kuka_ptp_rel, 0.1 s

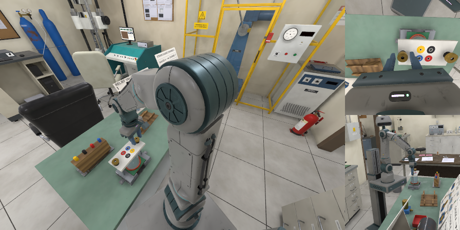R joints 97 3 105 127 -3 54 159, 395 39 1040, 0 0 -100, -52 85 0, 40. Torso joints 510. Base. Camera -8 101 1529, 61 -44 -66, -59 -81 0

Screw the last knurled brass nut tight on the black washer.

PTP_REL {A1 -1.57, A2 0.91, A3 -1.05, A4 0.03, A5 -1.14, A6 0.10, A7 -10.11}
